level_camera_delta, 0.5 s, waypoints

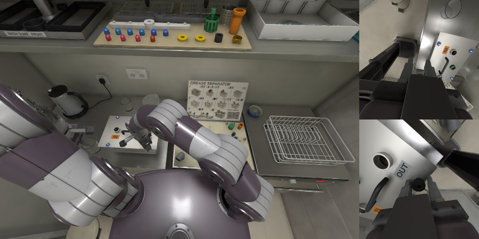R -185 722 308, 0 100 -1, 69 -1 -72, 42. L -388 546 219, 0 100 1, 2 -1 100, 32. Base. Camera 903, 0 83 56, 100 0 0

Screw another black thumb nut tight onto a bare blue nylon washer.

R515450500 L518509501500500500516 B500500500
